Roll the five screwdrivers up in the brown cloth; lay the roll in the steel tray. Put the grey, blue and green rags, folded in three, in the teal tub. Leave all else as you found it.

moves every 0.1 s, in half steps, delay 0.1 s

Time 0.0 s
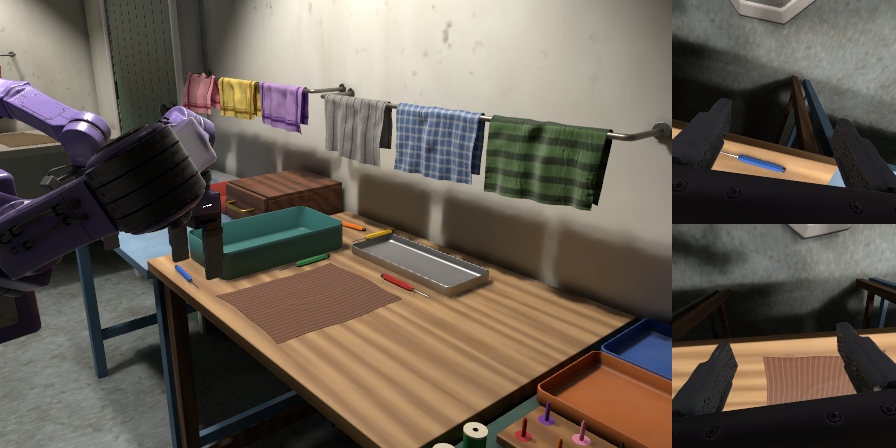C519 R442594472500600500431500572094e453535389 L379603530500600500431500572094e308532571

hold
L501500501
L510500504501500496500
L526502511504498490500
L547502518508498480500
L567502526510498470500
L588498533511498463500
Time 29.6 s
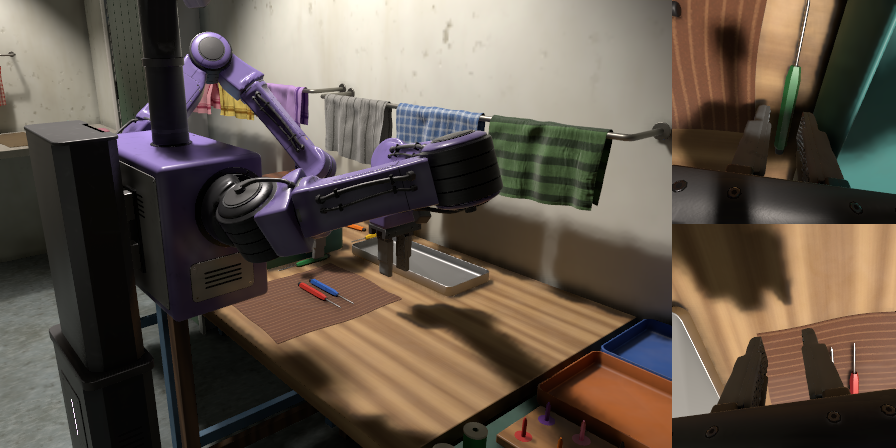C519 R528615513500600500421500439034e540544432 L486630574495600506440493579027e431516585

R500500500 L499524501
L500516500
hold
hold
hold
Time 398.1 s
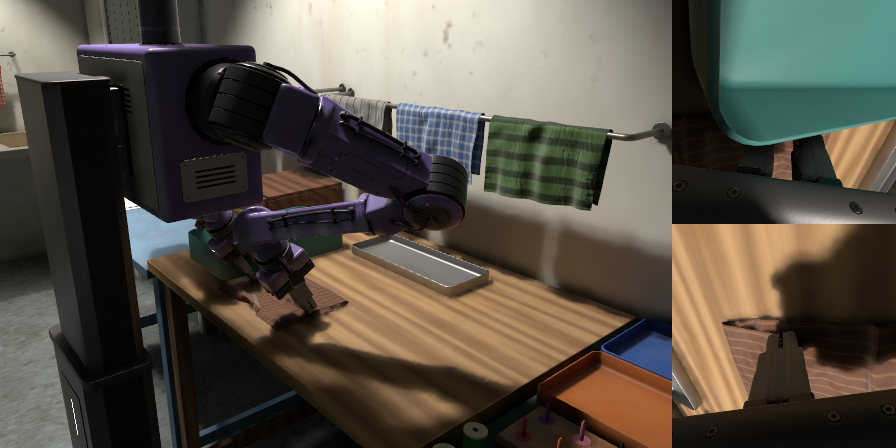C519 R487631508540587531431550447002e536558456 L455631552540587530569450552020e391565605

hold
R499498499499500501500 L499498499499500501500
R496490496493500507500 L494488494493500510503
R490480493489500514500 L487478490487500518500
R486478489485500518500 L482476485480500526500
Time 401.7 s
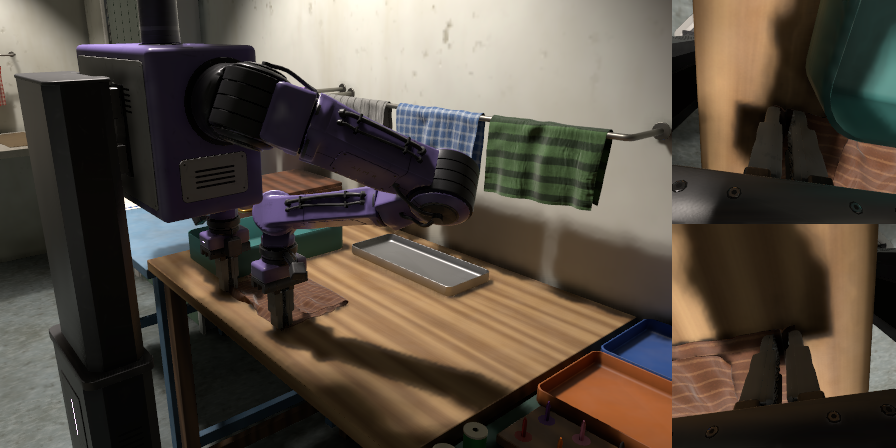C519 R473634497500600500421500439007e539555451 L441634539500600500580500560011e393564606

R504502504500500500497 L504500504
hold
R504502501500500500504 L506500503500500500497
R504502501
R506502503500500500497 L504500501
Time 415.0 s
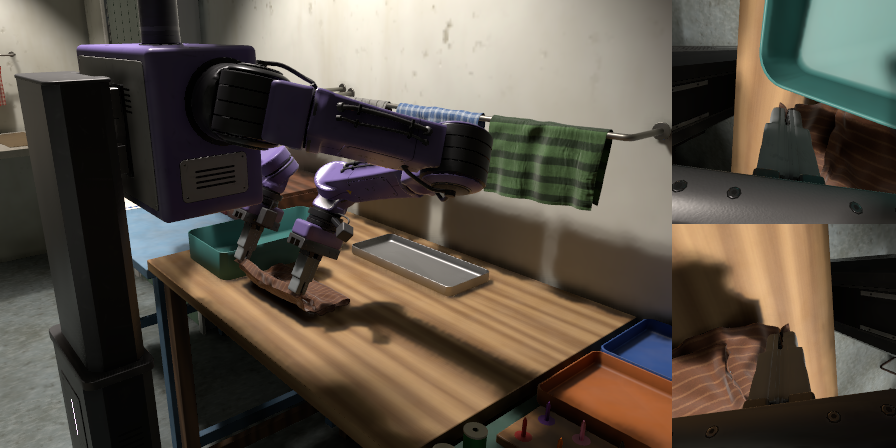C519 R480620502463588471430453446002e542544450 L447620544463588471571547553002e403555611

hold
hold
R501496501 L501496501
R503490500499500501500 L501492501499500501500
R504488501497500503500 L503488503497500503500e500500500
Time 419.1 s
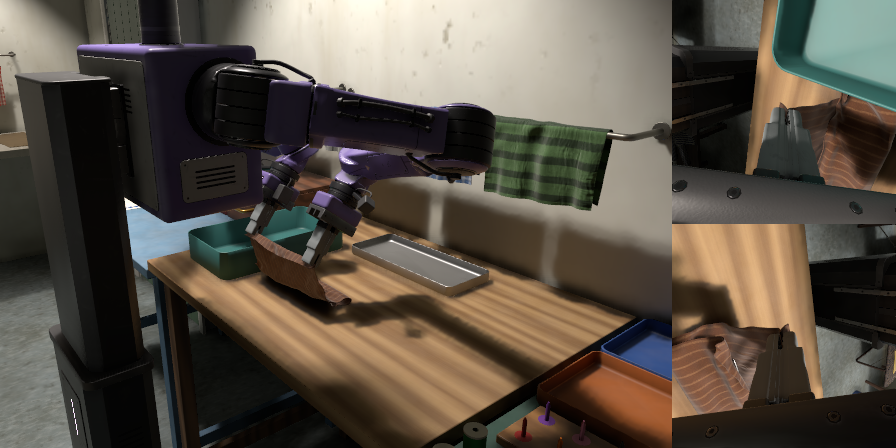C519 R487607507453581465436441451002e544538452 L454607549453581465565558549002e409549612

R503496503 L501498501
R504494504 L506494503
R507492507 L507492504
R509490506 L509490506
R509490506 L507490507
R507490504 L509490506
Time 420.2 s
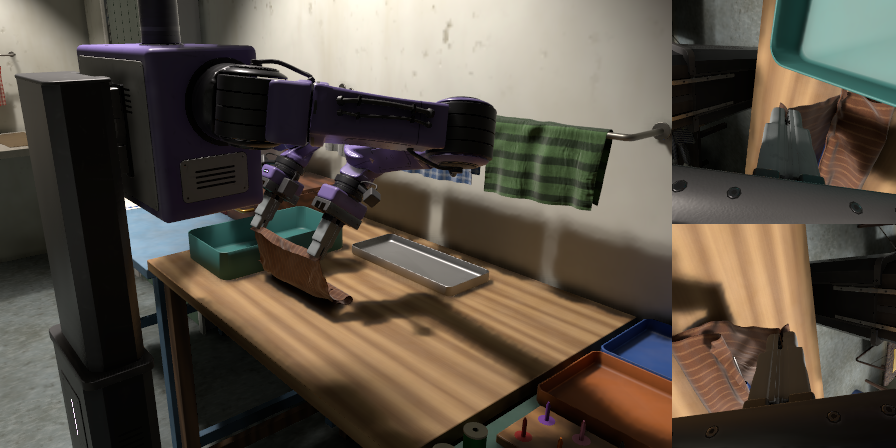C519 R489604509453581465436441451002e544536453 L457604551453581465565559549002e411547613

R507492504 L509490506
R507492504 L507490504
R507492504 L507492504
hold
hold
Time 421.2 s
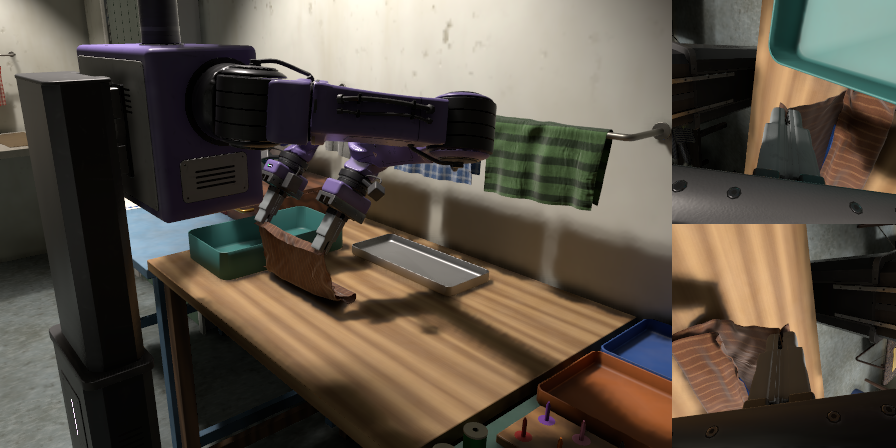C519 R491602510453581465436441451002e544534454 L459601553453581465565558549002e412545613

R518498515 L518498513
R524498518 L526498517e513504496
R526498520e499502510 L527500518
R526500520e499502510 L527500518
R526500520e497506514 L526500520
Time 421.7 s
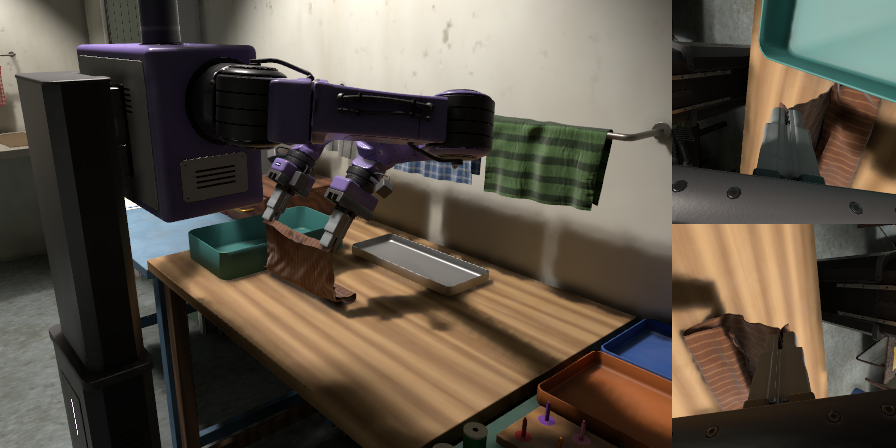C519 R496602514453581465436441451002e544534455 L463601556453581464565559549002e414545612

R526500520 L526500520
R526502520 L526502520
R527504521 L526504520499500501500
R527506521 L526508520
R526510520499500501500 L526510520
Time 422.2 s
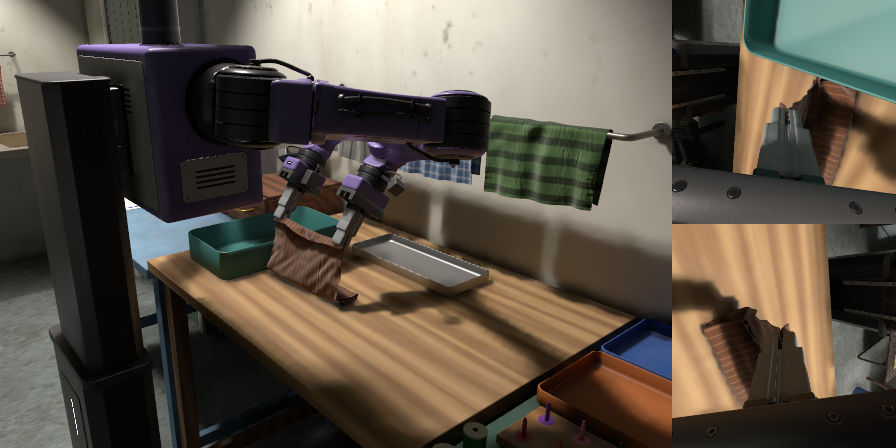C519 R502602518453581464436441451002e544534458 L469602560453581464564559548002e418545611

R524512518 L526512520
R524514518 L524512518500500500500
R523512517 L523514517
R520514517 L520516517
R520518517 L518518515
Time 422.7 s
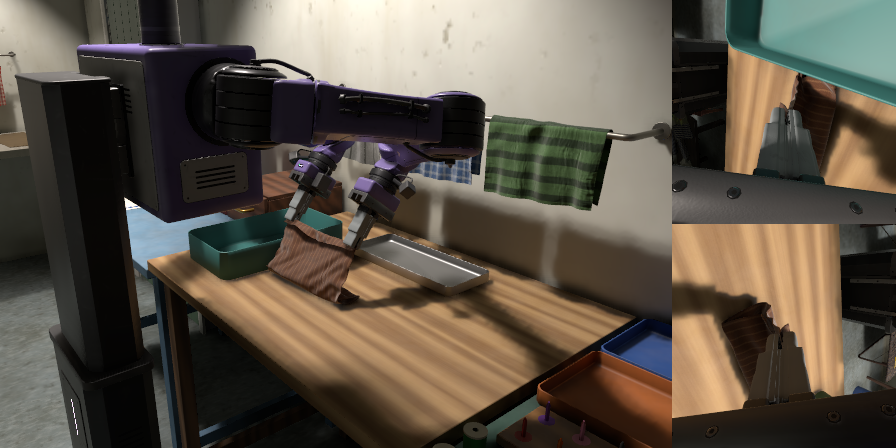C519 R507605522452580464436440451002e543535462 L475605564452580464564560548002e422545610

R518522515e492518517 L518520515e511516491
R520524514e493520516 L518522515
R520524514500500500500e493518516 L518524513
R518526513e493514516 L518526513
R516526513e492518517 L517528511500500500500
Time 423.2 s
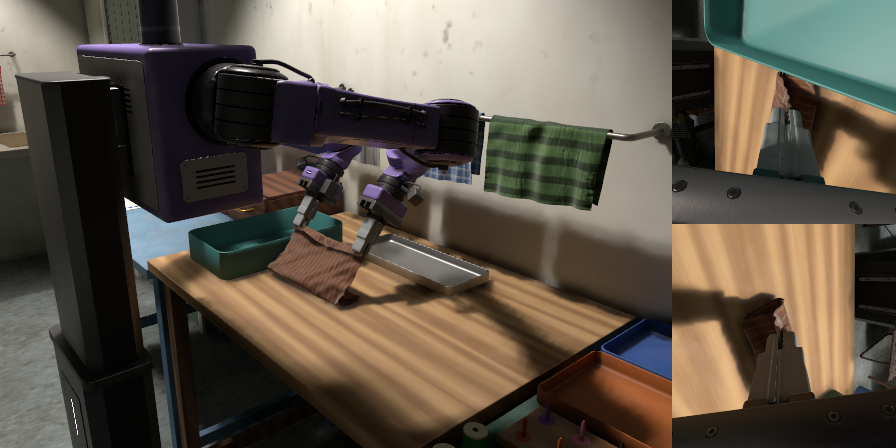C519 R512610526452580464437440451002e541539467 L479610568452580464564560548002e426549607

R514526511 L514528511
R514528511500500500500 L511528511
R513528510 L513528510500500500500
R513528510499500501500 L513528510
R511530508 L511530508499500501500
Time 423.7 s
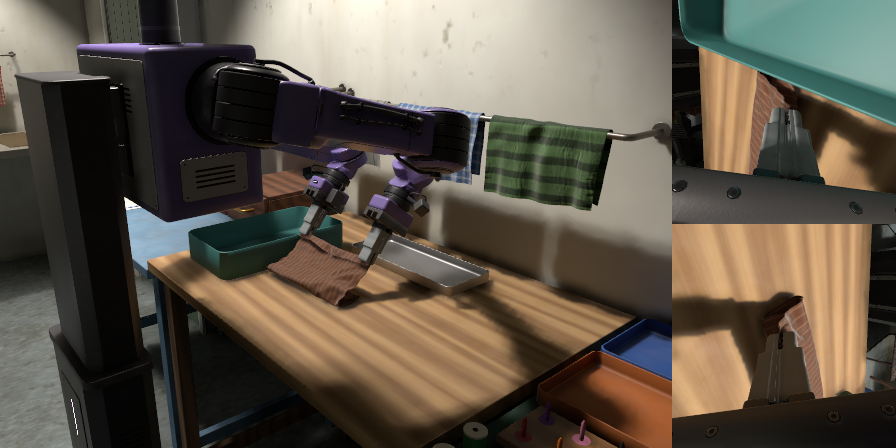C519 R515616528452580463437440451002e539542470 L482616570452580463564560548002e428551605

R511532508 L510530507
R510530507 L510530507499500501500
R509530506500500500500 L509530506
R506530506 L506530506e508522486
R506532506 L504532504
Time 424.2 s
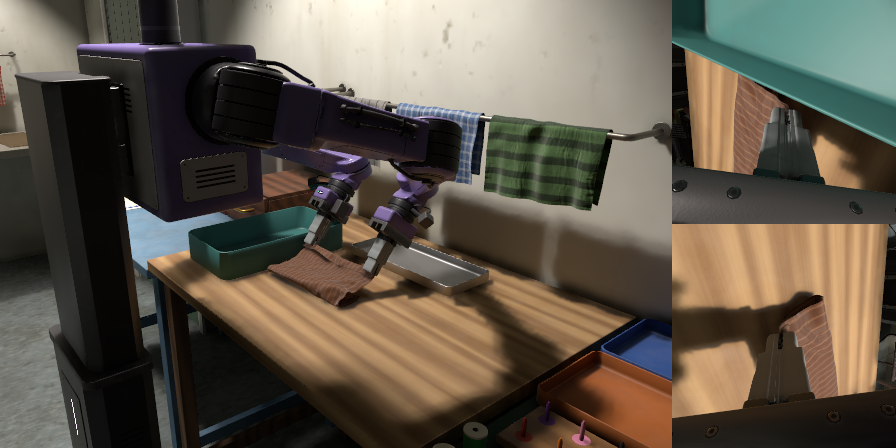C519 R517623530451579463437439452002e537545473 L484623572451579463563561547002e431554602

R504532504 L504530504
R503522503 L503520503
hold
hold
L500500500
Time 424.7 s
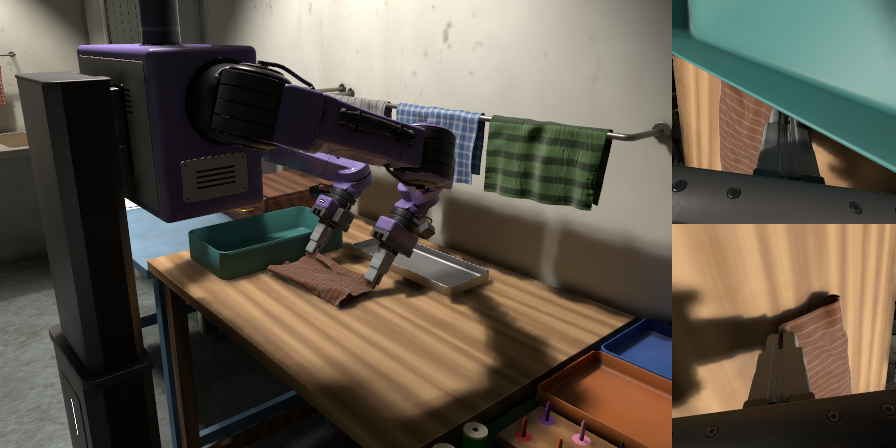C519 R518628531451579463437439452002e535548476 L485628573451579463563561547002e433557599

hold
hold
R500506500499500501500 L500506500499500501500
R500510500 L501512499
R500516500497500503500 L501516499
R500516500497500503518 L501516499499500501518
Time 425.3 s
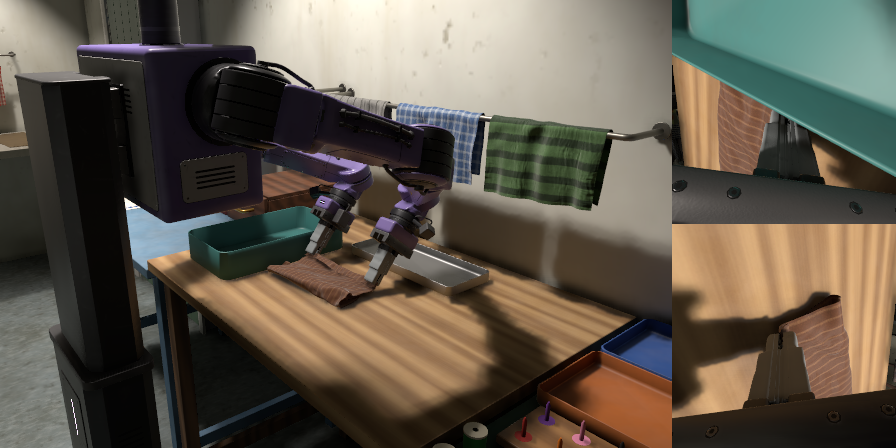C519 R518629531451579463438438452002e534549476 L485628573451579462563562547002e433558599

hold
hold
hold
R500500500501500499500 L500500500
R507500504504500496500 L506502506503500497500
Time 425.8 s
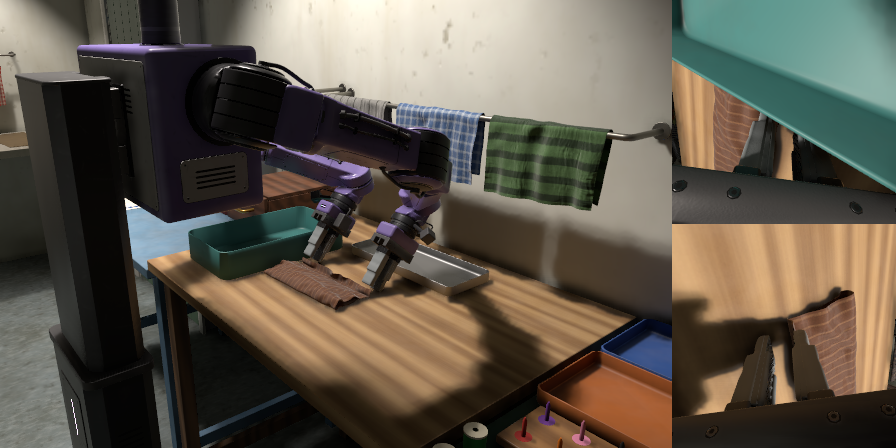C519 R518631531450578462438437453020e533550478 L485631572450578462562563547020e434558597

R514502511507500493500e501502496 L514502511506500494500
R518502515507500490500e500502497 L520500514508500491500
R520502517508500489500 L521500515508500489500
R521500515510500487500 L521500515510500487500
R523498517511500486500 L521498518511500486500
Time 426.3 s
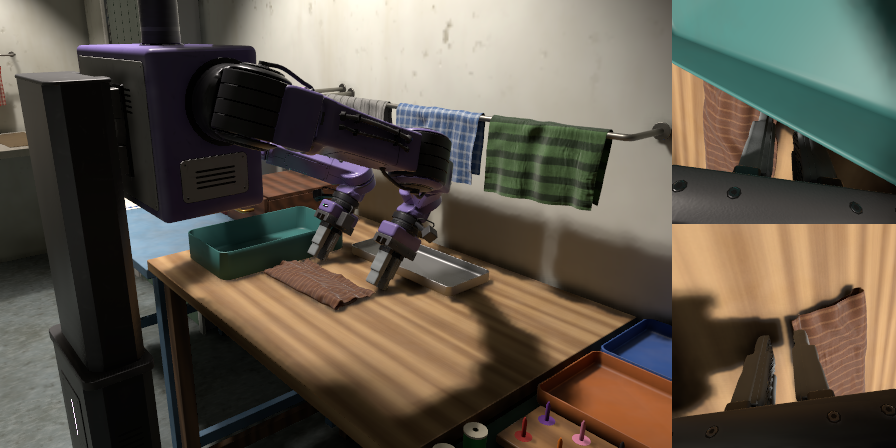C519 R521631533454582465435442450020e533550477 L488631575454582465565558549020e435558597

R520496514511500486500 L518498515513500484500e486500509
R516496513513500484503 L516496513511500483503
R510492507511500486500 L510492507510500484500
R506488506511500486504 L507488504511500486505
R506482503510500487500 L503482503511500486500
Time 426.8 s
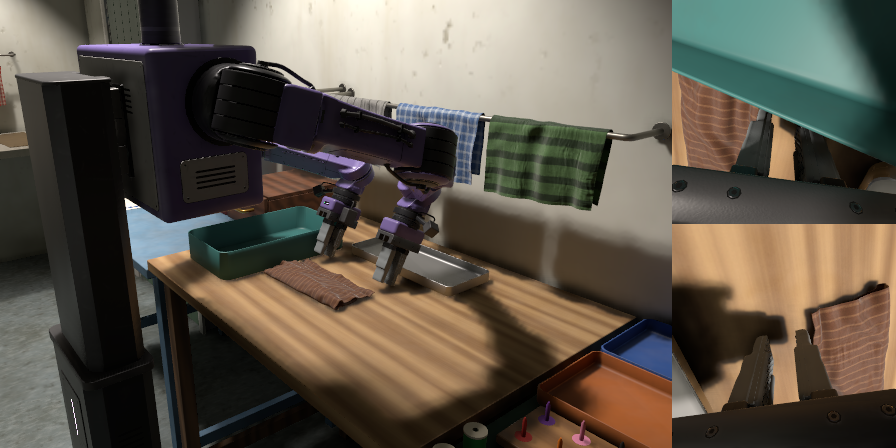C519 R525630536464589472429455446023e536548475 L492630578464589472571545554023e432557600

R503476503511500486503 L503476503510500487503
R501470501510500487500 L503470503510500487500
R501468501510500487500e514480474 L501468501510500487500
R500476500 L500476500
L500488500
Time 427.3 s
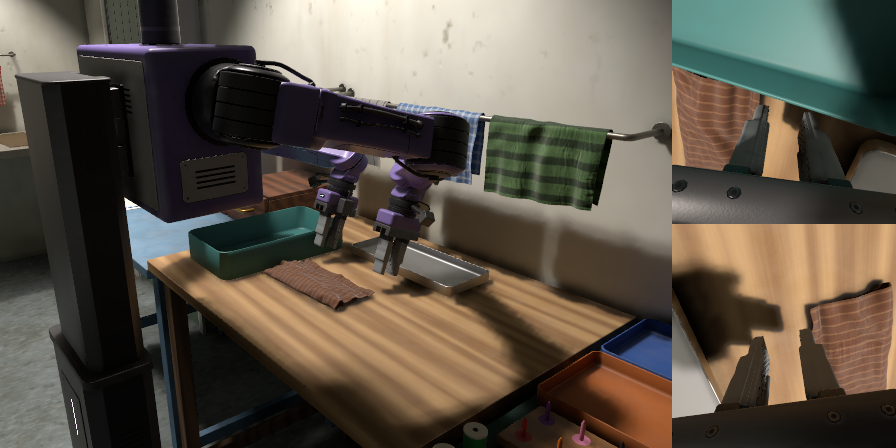C519 R526625537474594480425467442030e539543469 L493625578474594480575533557030e427554604

R500496500501500499500
R501500501
hold
R494500497501500499520 L496500496501500499520
R473496482504500493500 L473496479507500493500e469506512
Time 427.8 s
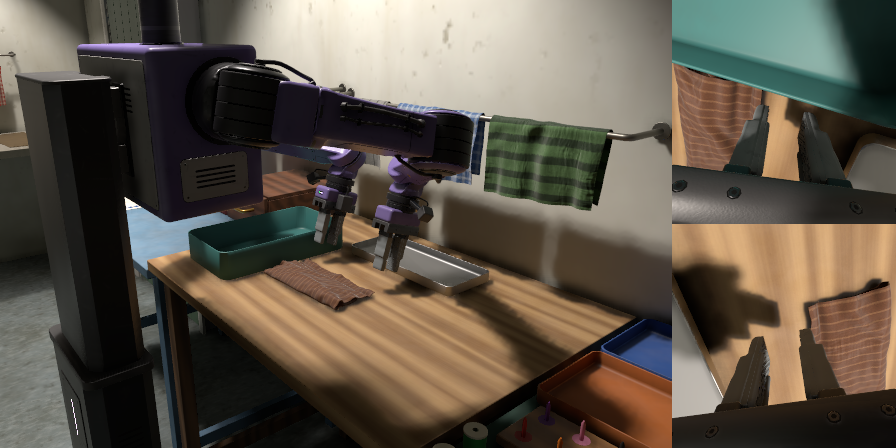C519 R526623537476595481424469442030e540542468 L493623578475595481576531557030e426553605

R449492466511500486538 L450492459511500486520e442506522
R432492455515500482500 L435492447514500480500e428504525
R426494452517500480509 L430494443515500479510e431500522
R428498454515500482500 L432498444515500482500e439502516
R430506457514500483505 L435504447513500484506e448504510
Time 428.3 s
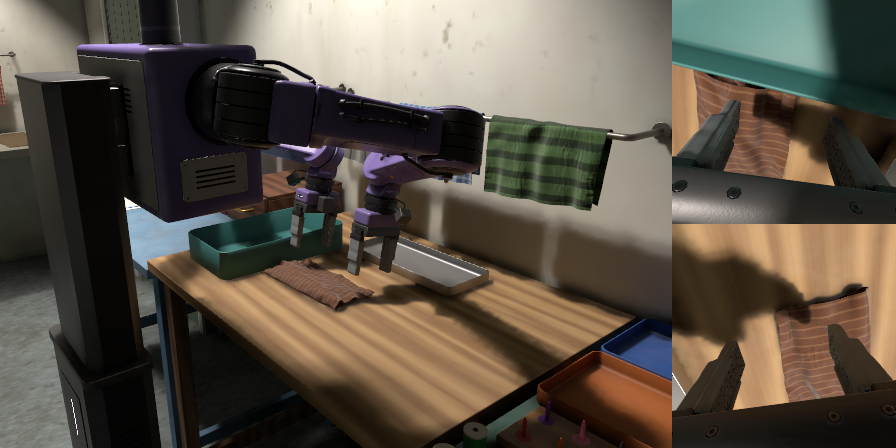C519 R514622529488599491422485440080e543539457 L481622569488599491579516560079e412554609

R436512459513500484500 L439510451511500486500e453508505
R442518462510500487500 L442518454510500487500e459510502
R459520473507500490500 L459520465508500489500e472512497
R477522486504500493500 L476522479506500491500e482514496
R493522496 L491522492
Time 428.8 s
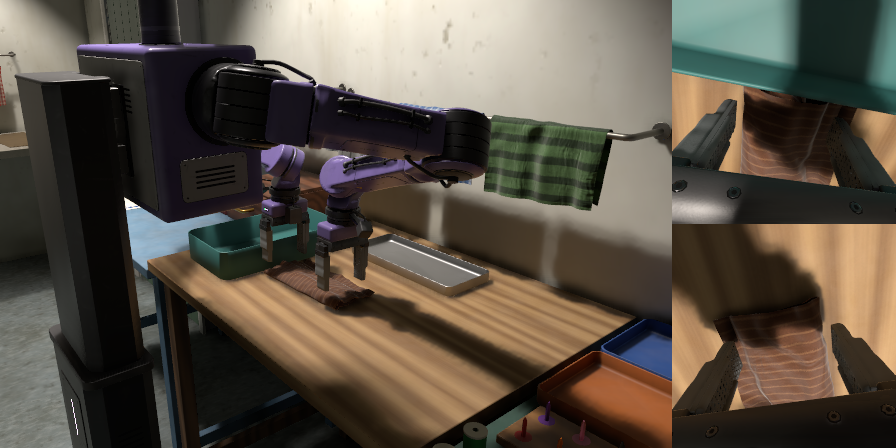C519 R502625521498600499421498439085e543540455 L470625560498600498580503560085e405556610

R499524499501500499503 L497524500501500499503
R501524499 L500524500
R500524497 L500524500
R500524500 L499526499
R500524500 L500526500
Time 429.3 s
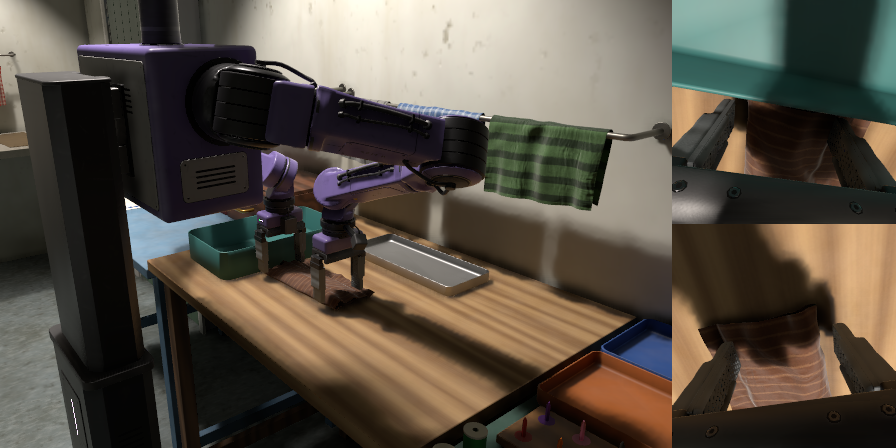C519 R501630521500600500420500439088e542543455 L469630559500600500580500561088e404558609

R501518501
R500508500 L501508501
hold
hold
hold
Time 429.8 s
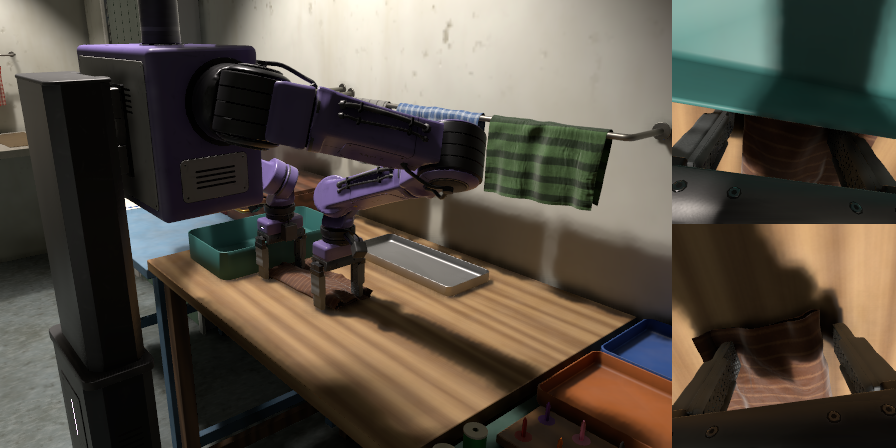C519 R501634521500600500421500439088e542545456 L469633559500600500580500560088e404559608

hold
hold
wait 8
R500500500500500500497 L500500500500500500497
hold
L500500500500500500497
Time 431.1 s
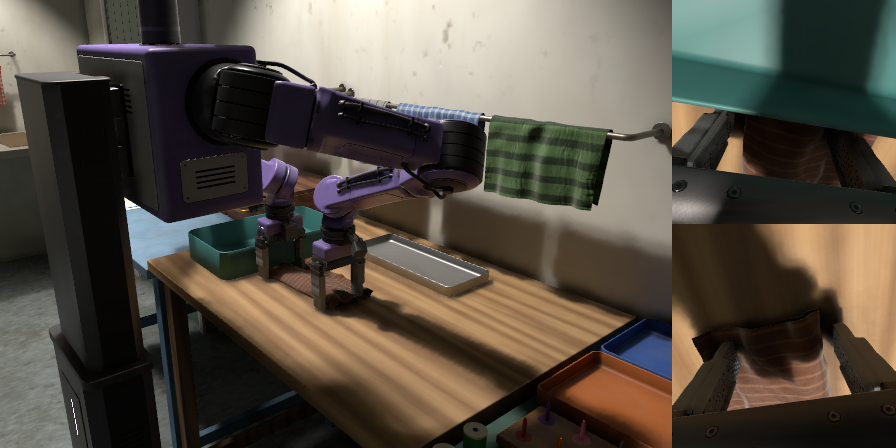C519 R501634521500600500421500439086e542545456 L469633559500600500580500561085e404559608

R500500500500500500497
hold
hold
R500500500500500500497 L500500500500500500497
hold
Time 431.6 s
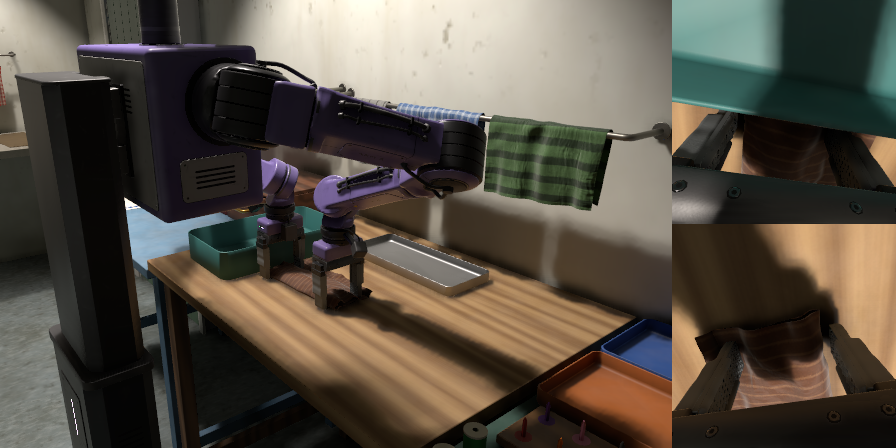C519 R501634521500600500421500439079e542545456 L469633559500600500580500561079e404559608

R500500500500500500497 L500500500500500500497
hold
R500500500500500500497 L500500500500500500497
hold
R499500499500500500497 L500500500500500500497
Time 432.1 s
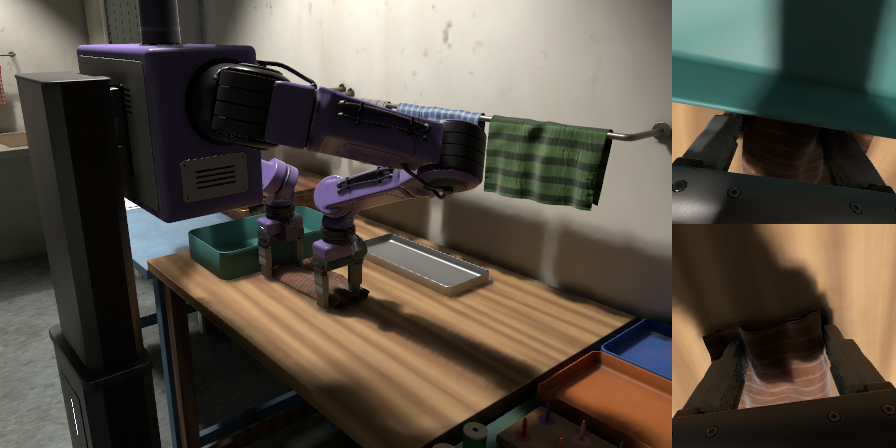C519 R501634521500600500421500439073e542545456 L469633559500600500580500561073e404559608

Re499506496
R500500500500500500497 L500500500500500500497
hold
R500500500 L500500500500500500497
hold
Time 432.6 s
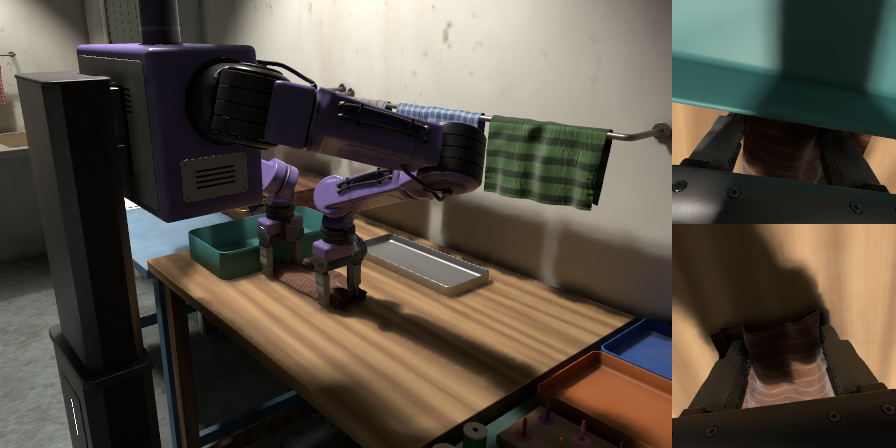C519 R501634521500600500421500439067e542545455 L469633559500600500580500561067e404559608

R500500500500500500497 L500500500500500500497
R500500500500500500508
R500500500500500500497 L500500500500500500497
hold
hold
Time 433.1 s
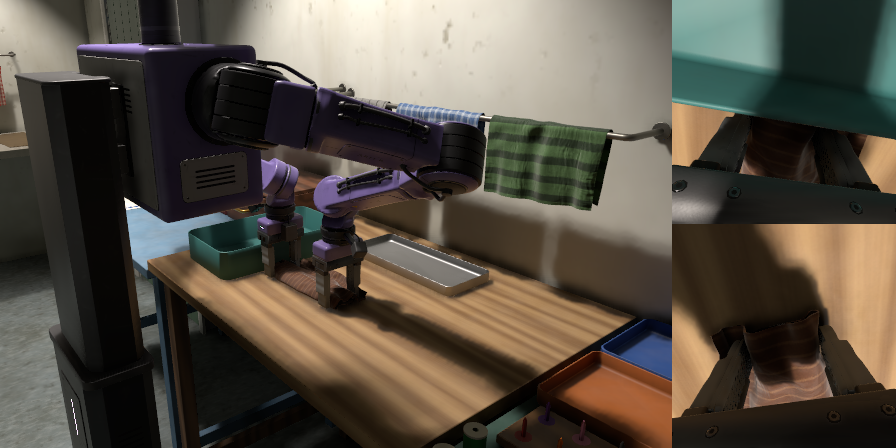C519 R501634521500600500421500439061e542545455 L469634559500600500580500560058e404559608

R500500500500500500497
hold
hold
R500500500500500500497 L500498500500500500497
L500498500500500500496
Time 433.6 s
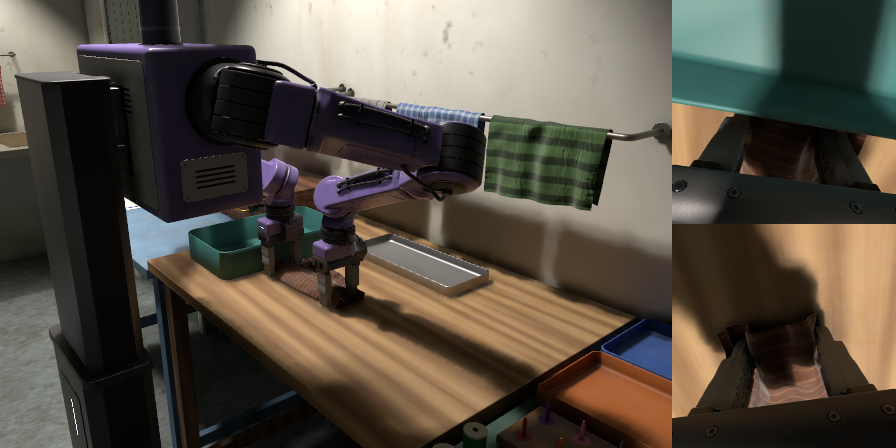C519 R501634521500600500421500439058e542545455 L469634559500600500580500560058e404559608

R500498500500500500497 L500500500500500500497
hold
hold
hold
R500500500500500500497 L500500500500500500497
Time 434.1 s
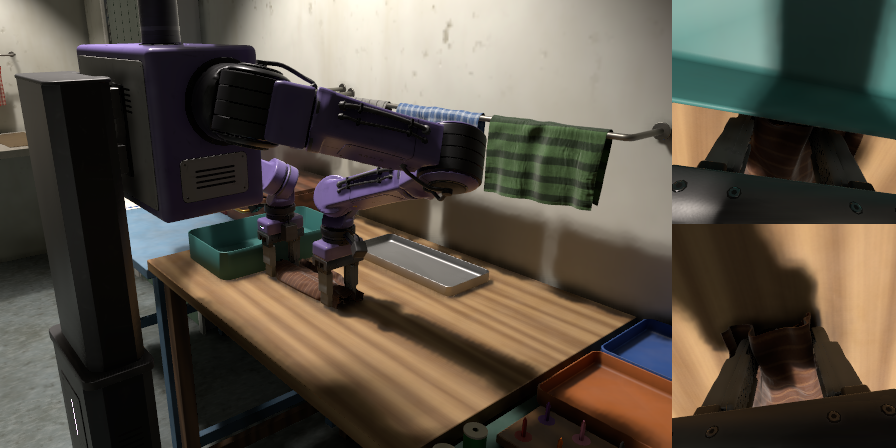C519 R501634521500600500421500439052e542545455 L469634559500600500580500560052e404559608

R500500500500500500496 L500500500500500500496
R500500500500500500497 L500500500500500500497
hold
L500498500500500500497
hold
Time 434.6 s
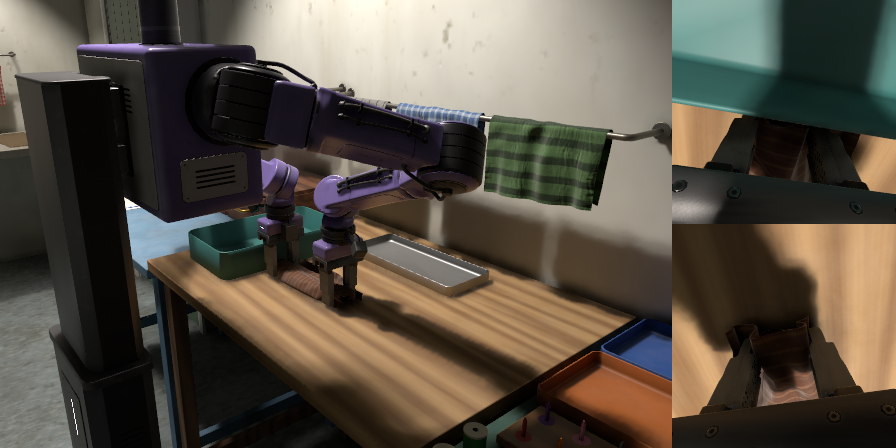C519 R501634521500600500421500439046e542545455 L469633559500600500580500560043e404559608

R500500500500500500497 L500500500500500500497
R500500500500500500496
R500500500500500500497 L500500500500500500497
hold
R499500499500500500497
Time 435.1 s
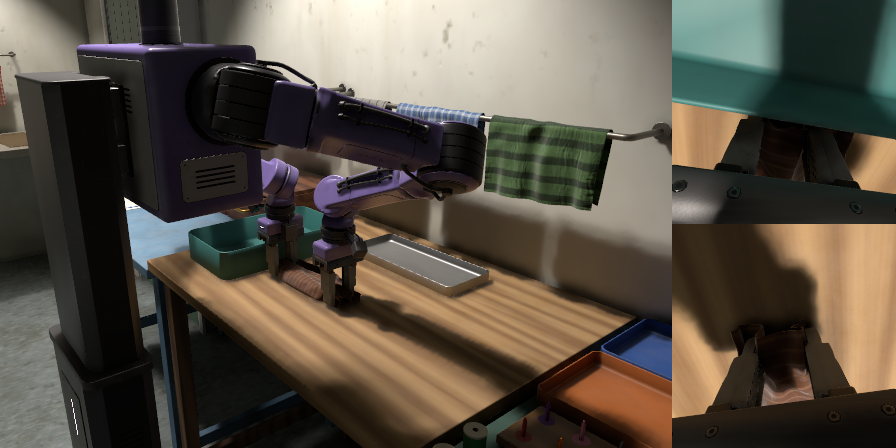C519 R501634521500600500421500439040e542545455 L469633559500600500580500560038e404559608

hold
R500500500500500500497 L500500500500500500497
L500500500500500500496
R500500500500500500497 L500500500500500500497
hold
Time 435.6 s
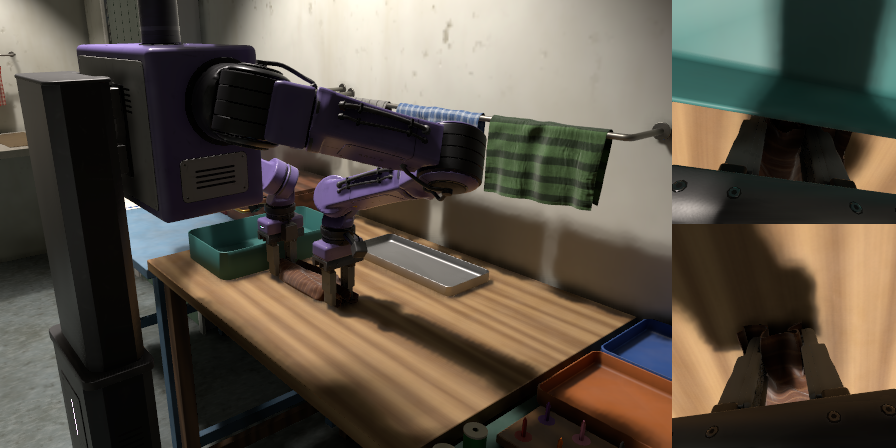C519 R501634521500600500421500439031e542545455 L469633559500600500580500560032e404559609

hold
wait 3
R500500500500500500497 L500500500500500500497
R500500500500500500508 L500500500500500500508
R500500500500500500497 L500500500500500500497
hold
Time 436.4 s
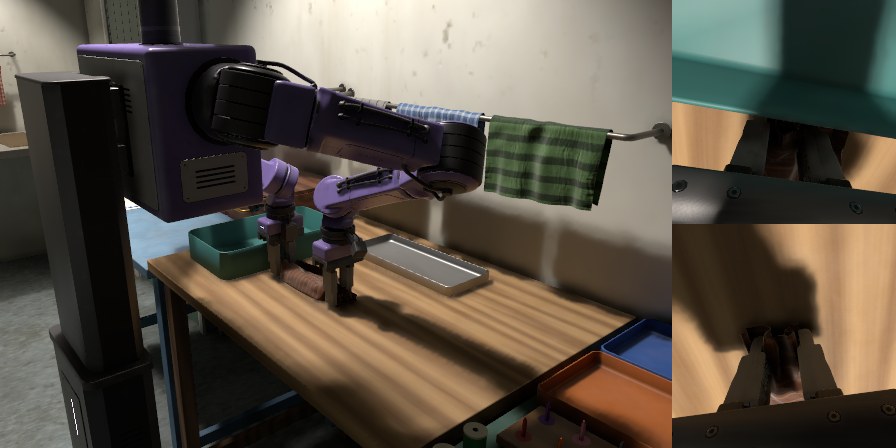C519 R501634521500600500421500439029e542545455 L469633559500600500580500560029e404559609

hold
hold
R500500500500500500497 L500500500500500500497
R500500500500500500496 L500500500500500500496
hold
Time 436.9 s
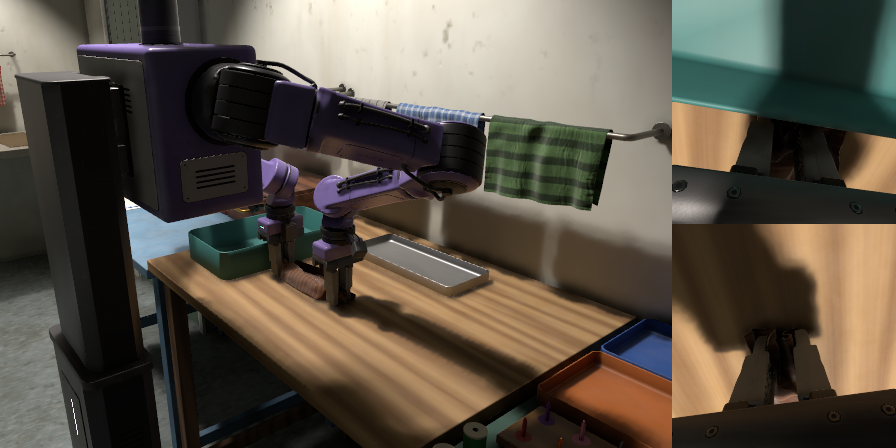C519 R501634521500600500421500439022e542545455 L469633559500600500580500560023e404559609

hold
R500500500500500500497 L499500501500500500497
R500500500500500500496 L500500500500500500496
hold
R500500500500500500497 L500500500500500500497
